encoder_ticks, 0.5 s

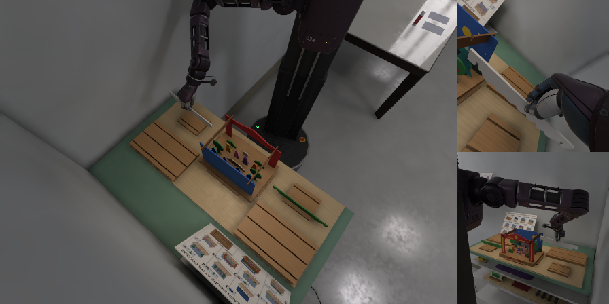R joints 19 87 -49 105 32 -38 72, 430 -447 1065, 7 -3 -100, 93 -35 8, 0, tips 13 33 104, 19 45 105, 5 44 105, -9 35 47, -18 35 43. Torso joints 887. Base. Camera 975 -73 1953, -40 -14 -90, -33 94 0
2259,3033,1489,3246,2408,1620,2870,0,13,33,104,19,45,105,5,44,105,-9,35,47,-18,35,43,887,0,0,2048

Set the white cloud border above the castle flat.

2394,2895,1561,3376,2452,1295,2805,0,13,46,99,19,39,102,5,38,102,-9,35,47,-18,35,43,887,0,0,2048
